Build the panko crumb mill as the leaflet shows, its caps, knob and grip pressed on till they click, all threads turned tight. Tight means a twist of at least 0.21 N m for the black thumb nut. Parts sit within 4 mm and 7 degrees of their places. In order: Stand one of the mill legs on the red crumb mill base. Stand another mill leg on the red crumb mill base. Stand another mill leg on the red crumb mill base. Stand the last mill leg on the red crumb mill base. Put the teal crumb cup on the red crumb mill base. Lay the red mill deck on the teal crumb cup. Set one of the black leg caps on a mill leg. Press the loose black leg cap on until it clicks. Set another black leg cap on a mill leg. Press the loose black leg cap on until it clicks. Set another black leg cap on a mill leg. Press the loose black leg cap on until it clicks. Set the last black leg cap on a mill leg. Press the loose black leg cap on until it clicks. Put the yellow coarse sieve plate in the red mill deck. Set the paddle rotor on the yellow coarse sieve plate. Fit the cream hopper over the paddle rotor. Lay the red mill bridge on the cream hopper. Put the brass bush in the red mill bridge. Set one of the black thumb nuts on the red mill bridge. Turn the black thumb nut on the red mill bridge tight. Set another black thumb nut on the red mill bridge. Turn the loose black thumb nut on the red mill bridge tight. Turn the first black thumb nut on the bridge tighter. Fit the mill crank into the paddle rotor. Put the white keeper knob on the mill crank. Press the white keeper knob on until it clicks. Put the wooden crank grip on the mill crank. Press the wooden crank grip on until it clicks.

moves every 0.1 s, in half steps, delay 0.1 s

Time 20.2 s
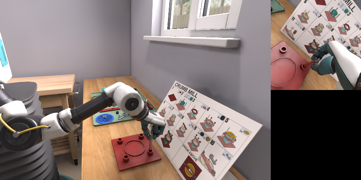C522 R520596365503600502588497547006t515536624i524559625m506556625r490542557l478541552e422568335

R496502502
R496504502
R496504500
R496506500
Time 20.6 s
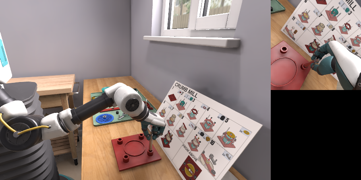C522 R519597365502600502588498547006t515536624i524559625m506556625r490542557l478541552e422568336

R498508501
R498514501
R498518501t499506498
R496514502
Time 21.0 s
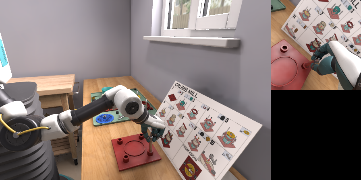C522 R519600364502600502588498547006t515536624i524559625m506556625r490542557l478541552e421569336

R496508502502502499500
hold
hold
hold
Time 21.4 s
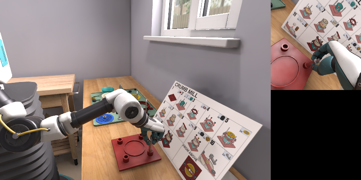C522 R519602365502600503588497547006t515536624i524558625m506556625r490542557l478541552e421569336

hold
Rt500503499i500498499m500498499
Rt500499500i500500501m500499500
Rt500498500i500502500m500502500
Rt500496500i500505500m500505500
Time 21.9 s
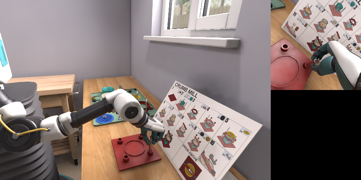C522 R519602365502600503588497547008t515534624i524559626m506556626r490542557l478541552e421569336

Rt500491500i500510499m500512500r500500502l500500502
Rt500492500m500511500l501498503
Rt500495500i500504500m500507500r500498506l501498503
Rl500499503
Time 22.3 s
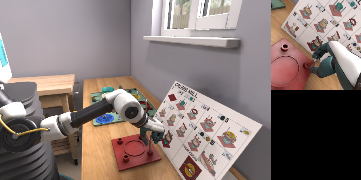C522 R519602365502600503588497547027t515526624i524568625m506568625r490541560l479540555e421569336

R498486501r500499505l500500502
R498470501m500499500r500500502l500500502
R496448506r500500502
R495434515l500500502
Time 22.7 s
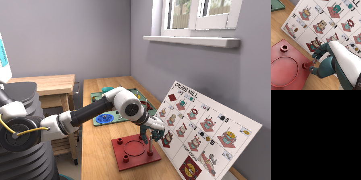C522 R519597365502600503588497547026t515526624i524567625m506567625r490540565l478539557e421568335

R492428527498502501500
R488428540498504501500r500500501l500500502
R487436542l501500501
R488448538498502501500
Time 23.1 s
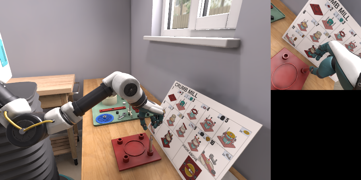C522 R518584372502600502589498545026t515526624i524567625m506567625r490540566l478539559e425567341

R490466524
R496482510
hold
hold
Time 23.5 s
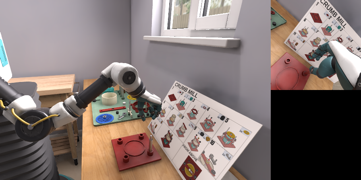C522 R517580375501600501590498544026t515526624i524567625m506567625r490540566l479539559e426567344

hold
R496496502
B500502506
B501506517
B501511530
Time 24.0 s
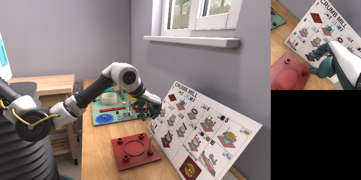C522 R517580377501600502589498546026t515526624i524567625m506567625r490540566l479539559e427567347

B502515541
B502519551
B502522561
B502525567
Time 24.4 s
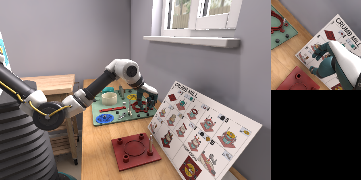C522 R515580408501600502582498557026t515526624i524567625m506567625r490540566l479539559e430567368

B502526571
B502527575
B502528577
B502528576
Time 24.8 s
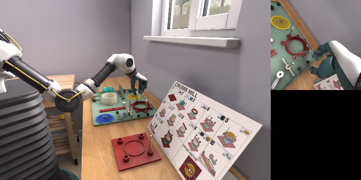C522 R502580456501600502567498574026t515526624i524567625m506567625r490540566l479539559e428567398

B502526572
B502524567
B502522559
B502519551
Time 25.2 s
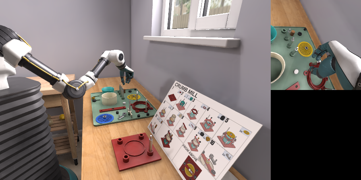C522 R481580498500600502550498587026t515526624i524567625m506567625r490540566l479539559e421567425

B501515541
B501510530
B501506518
hold
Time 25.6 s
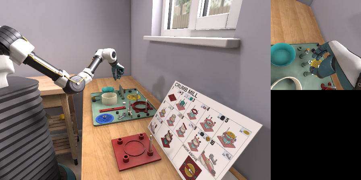C522 R465579519500600502540498592026t515526624i524567625m506567625r490540566l479539559e416567437

hold
hold
hold
hold
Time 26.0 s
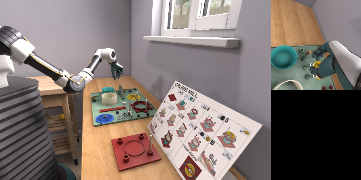C522 R465580519500600502539498592026t515526624i524567625m506567625r490540566l479539559e416567437

R505516522t500498500i500502500m500502500
R516538543497498499500
R524558562497496499500
R523568566497496499500
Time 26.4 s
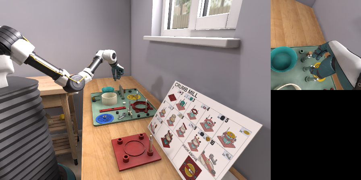C522 R467585525500600501538499592029t515525624i524569625m506569625r490540566l479539559e413564445

R516572548
R507568523
R502554504
R497536499
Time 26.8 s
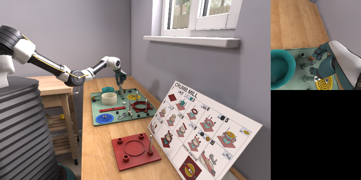C522 R471600534500600499537501593030t515524624i524569625m506569625r490540566l479539559e410562452

R497516497
R497504499
hold
R497496499
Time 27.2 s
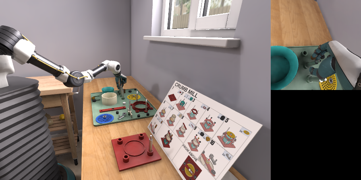C522 R471604534500600500537500593030t515524624i524569625m506569625r490540566l479539559e410563452

hold
R498496496t500506500i500495500m500495500
R500496496500498500500
Rm500495500
Rt500505500i500495500m500494500
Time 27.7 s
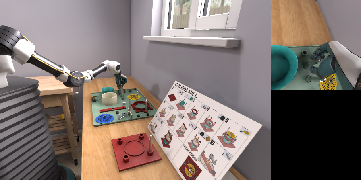C522 R471604533500600500536500593020t515530624i524565625m506564626r490540566l479539559e410563451

Rt500504500i500495500m500495500
Rt500504500i500495500m500494500
Rt500505500i500495500m500494500
Rt500505500i500495500m500494500
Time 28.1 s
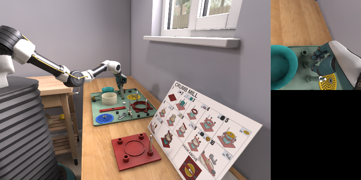C522 R471604533500600500536500593009t515534625i524559625m506558626r490540566l479539559e410563451

Rt500501500i500495500m500497500
Rt500503499i499499500m500498499
Rt501507498i499498499m500496498r500500499l500500499
Rt501510497r500500497l500500497
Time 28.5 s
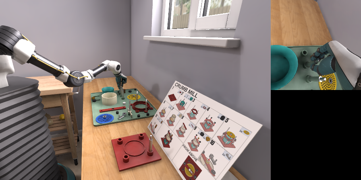C522 R471604533500600500536500593007t515534625i524557626m506556626r490540566l479539559e410563451

R497486499t501510497i499496498m500495498
R497466499r500500497
R497444503502502499500r500500497l500501498
R496426510500504500500t500508498l501501498
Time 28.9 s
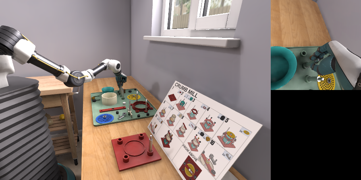C522 R471599534500600500537500593006t515535624i524557625m507556626r490540562l479540556e411562451

R493422529500508500500r500500497l500501498
R487426551500512500500
R485442558500514500500r500501497l500500498
R487454551500514500500
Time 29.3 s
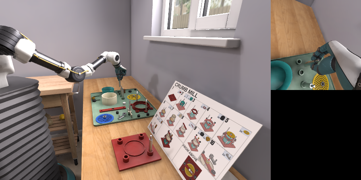C522 R469585542500600500543500590006t515535625i524557625m507556626r490540559l479541554e409554461

R492468532
R496482510500504500500r499501499l500501499
hold
R497496497
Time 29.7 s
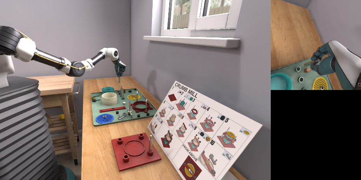C522 R469582546499600500547500588006t515535625i524557625m507556626r490541558l478541552e408551465

hold
hold
R497496499
B500500498
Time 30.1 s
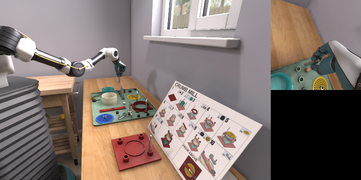C522 R469582547500600500547500588006t515535625i524557625m507556626r490542558l478541552e408551465

B498499490
B496499480
B494498469
B492497459
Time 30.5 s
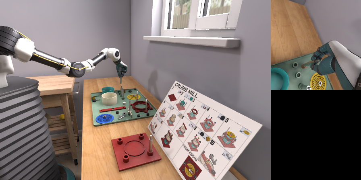C522 R475582537500600500552500585006t515535625i524557625m507556626r490542558l478541552e410551459

B490497450
B489497442
B487497436
B486496430
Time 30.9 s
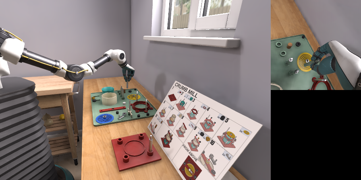C522 R492582503500600500566500575006t515535625i524557625m507556626r490542558l478541552e414551438

B485496425
B485496423
Rt499509497i500497499r500501500 B485496422
B485496423
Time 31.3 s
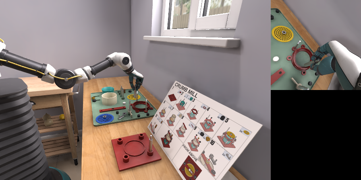C522 R505582454500600500582500558006t515535625i524557625m507556626r490542557l478541552e414551409

B485496423
B486497427
B487497433
R497496503499500498500 B488497439
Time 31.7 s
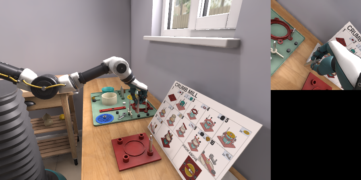C522 R506582405500600500593500538006t515536624i524557625m507556626r490542558l478541552e408551382

B489497445
B491497453
B493498464
B495498473
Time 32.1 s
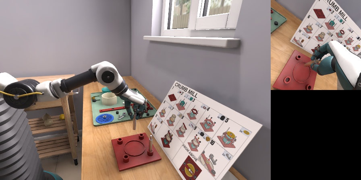C522 R502582375500600500597500524006t515536624i524557625m507556626r490542558l478541552e401551366

B497499483
hold
hold
Rt499508498m499494497
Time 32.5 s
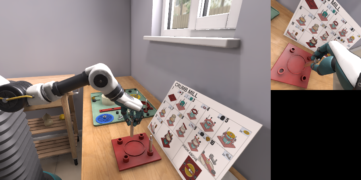C522 R500582369500600500598500521006t515536624i524557625m507556626r490542558l478541552e399551363

hold
R495494498
hold
hold
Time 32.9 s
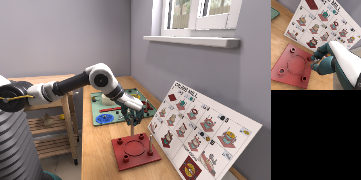C522 R500582369500600500598500521006t515536625i524557625m506556626r490542558l478541552e399551362

hold
R487506479500504500500
R475520456500508500500
R466538440500510500500
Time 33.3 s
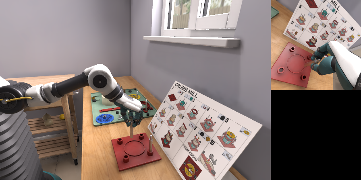C522 R498584364500600500598500518006t515536625i524557625m506556626r490542558l478541552e397554359

R468546444502510499500
R478548464
R490542487
R498524501
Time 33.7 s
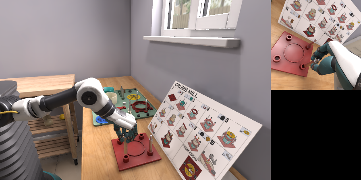C522 R494594356501600501599499514006t515536625i524557625m506556626r490542558l478541552e391561353

hold
hold
R496494502
hold
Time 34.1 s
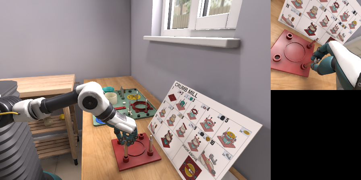C522 R494596356500600501599499514006t515536625i524557625m506556626r490542558l478541552e391561353

R496496502
R496498502
R496502502
R498504501
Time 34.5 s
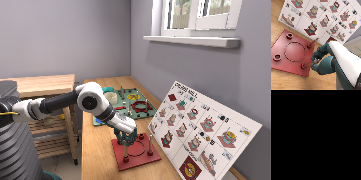C522 R494596356500600501599499514006t515536625i524557625m506556626r490542558l478541552e391561353

R498506501
R496506502
R496510502
R496516502
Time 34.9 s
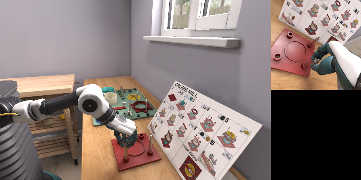C522 R494599356500600501599500514006t515536625i524557625m506556626r490542558l478541552e391562353

R496516502
R496512502
R498504501
hold
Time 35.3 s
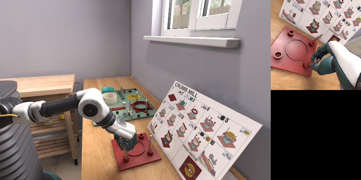C522 R494602356500600501599499514006t515536625i524557625m506556626r490542558l478541552e390562353

hold
Rt500506498m500496498
Rt500502500i500499500m500499500
Rt500499500i500501500m500501500
R496498502t500497500i500504500m500503500
Rt500495500i500506500m500505500
Rt500490499i500511500m500513499r500498503l500499502
